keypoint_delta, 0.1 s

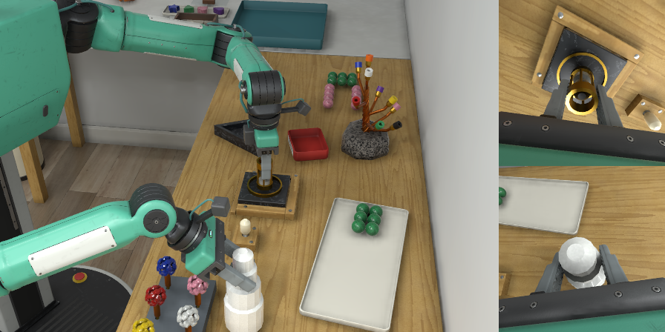R -15 787 780, 71 71 2, 4 0 -100, 48. L 23 839 1164, 0 100 1, 12 0 -99, 36. Camera 924, -1 58 81, 100 1 0

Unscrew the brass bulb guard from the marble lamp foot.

R499498500501499490500499511 L501500500518500516479500483
